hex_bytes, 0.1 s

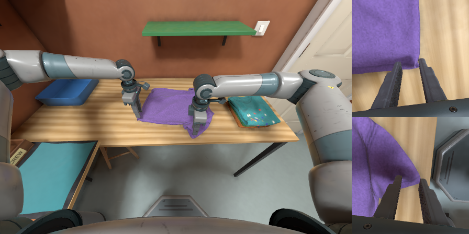R 98 499 346, 0 100 0, -6 0 -100, 32. L -214 499 464, -1 100 -1, -7 -1 -100, 32. Base. Head 0 49. Camera 552, 0 75 66, 100 0 0

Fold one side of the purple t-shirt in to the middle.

7FF7FF860800800800BF78037FD862800800800C0F800800800800800
